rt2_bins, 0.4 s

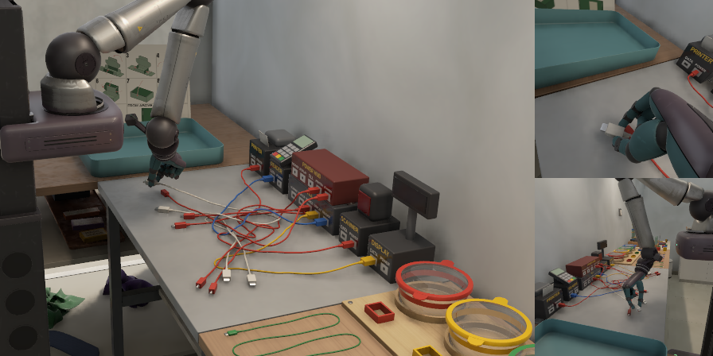R 295 192 46, -26 32 -91, 77 64 0, 5, tips 15 33 124, 15 62 125, 7 44 64, -10 42 57, -22 42 52. Base. Camera -266 -1655 799, 41 84 -36, 91 -42 4

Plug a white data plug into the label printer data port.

0 151 160 135 129 130 81 255 128 128 128 128 128 128 128 128 127 128 128 128 128 128 128 128 128 128
